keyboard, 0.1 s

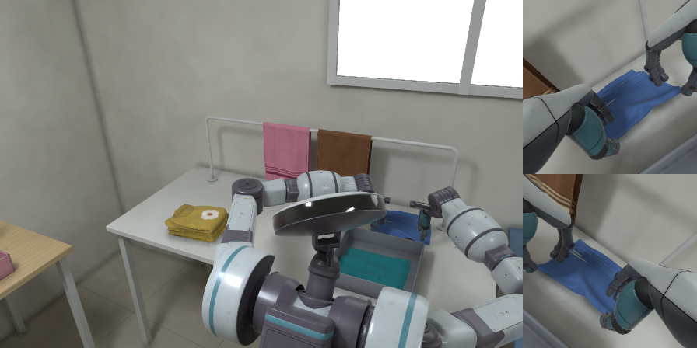R 611 960 1351, -8 100 3, 30 0 95, 38, tips 22 29 153, 30 87 155, 6 87 154. L 447 963 1427, 7 100 -5, -54 -1 -84, 38, tips 21 -29 154, 30 -87 155, 6 -88 155. Base. Camera 1816, -2 44 90, 100 4 0

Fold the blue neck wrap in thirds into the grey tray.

R> f5 s1 L> a1 f4 q1
